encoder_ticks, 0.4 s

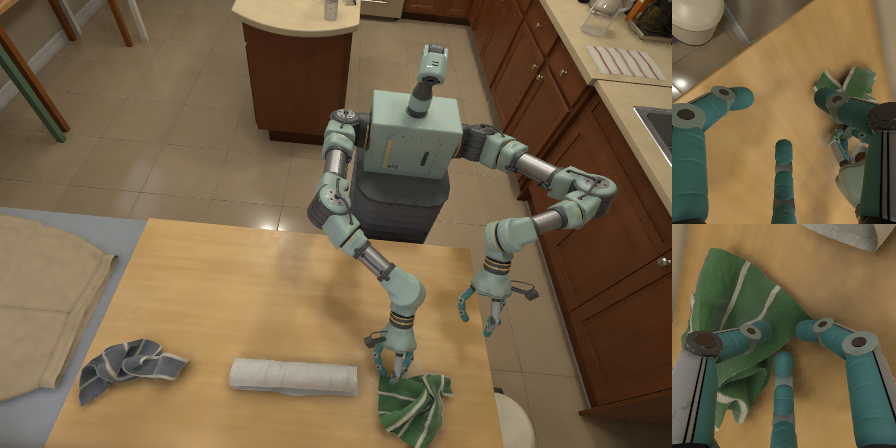R joints 99 7 -112 67 -131 67 55, 735 -27 880, 64 0 -77, -77 1 -64, 25, tips 0 -21 147, 18 10 146, -18 10 146. L joints 112 39 -105 108 -133 85 49, 608 187 976, 59 0 -81, 81 1 59, 60, tips 0 38 146, 33 -19 147, -33 -19 147. Torso joints 258. Base. Camera 967 -224 1848, -58 1 -82, -8 99 7
3172,2131,779,2810,555,2809,2671,25,0,-21,147,18,10,146,-18,10,146,3324,2495,853,3274,532,3012,2604,60,0,38,146,33,-19,147,-33,-19,147,258,0,0,2048

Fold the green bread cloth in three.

3173,2080,760,2749,545,2880,2732,27,0,-21,146,19,12,147,-18,11,146,3324,2494,853,3274,532,3012,2604,60,0,38,146,33,-19,147,-34,-20,147,258,0,0,2048
